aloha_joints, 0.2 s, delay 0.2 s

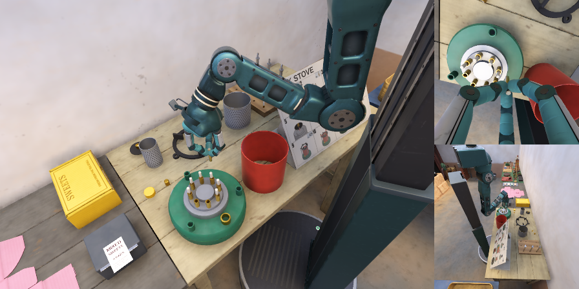R joints -12 -15 135 20 -86 151, 313 88 208, 0 -2 -100, -69 -72 1, 2, tips 0 -7 152, 9 5 152, -9 5 152. Torso joints 842. Base. Camera 85 491 707, 31 -62 -72, -93 -36 -9
[-0.218, -0.261, 2.361, 0.351, -1.502, 2.637, 0.01, 0.000, -0.007, 0.152, 0.009, 0.005, 0.152, -0.009, 0.005, 0.152, 0.842, 0.000, 0.000, 0.000]

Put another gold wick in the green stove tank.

[-0.576, -0.161, 2.174, 0.225, -1.353, 2.807, 0.00, 0.000, 0.003, 0.146, -0.007, -0.003, 0.141, 0.007, -0.002, 0.142, 0.842, 0.000, 0.000, 0.000]
